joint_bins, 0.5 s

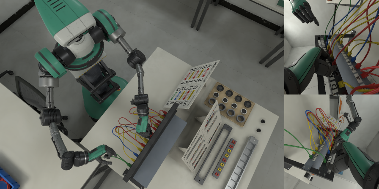R joints 69 41 -21 65 95 -80 -116, 675 -300 321, 78 20 -59, -25 97 0, 16, tips 15 25 124, 15 68 126, 7 44 74, -10 40 66, -21 39 60. L joints 78 1 -46 60 42 -55 -55, 723 -72 286, 74 11 -67, -16 99 -2, 0, tips 19 -36 123, 17 -57 126, 7 -45 63, -10 -43 56, -22 -42 51. Torso joints 228. Base. Camera 802 -205 1310, -26 25 -93, 70 71 0

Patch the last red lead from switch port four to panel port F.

126 130 130 133 129 128 130 42 128 128 128 128 128 128 128 128 128 128 128 128 128 128 128 124 131 126 148 119 119 142 5 127 156 141 123 99 144 128 128 128 128 128 128 128 128 128 128 129 128 128
